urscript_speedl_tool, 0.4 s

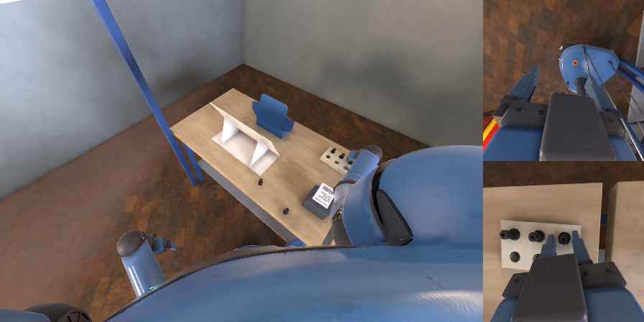R 636 788 530, 25 88 41, 85 0 -53, 34. L -340 790 74, 0 100 0, 96 0 29, 94. Base. Head -17 56. Camera 839, 0 83 56, 100 0 0

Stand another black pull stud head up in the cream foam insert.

speedl(in_tool([0.002, -0.013, -0.095, -0.05, 0.00, 0.10]), a=5) # right
rq_move(163) # right
speedl(in_tool([0.000, 0.000, 0.000, 0.00, 0.00, 0.00]), a=5) # left
rq_move(0) # left
set_base([0.000, 0.000, 0.000])
set_head([0.00, 0.00])
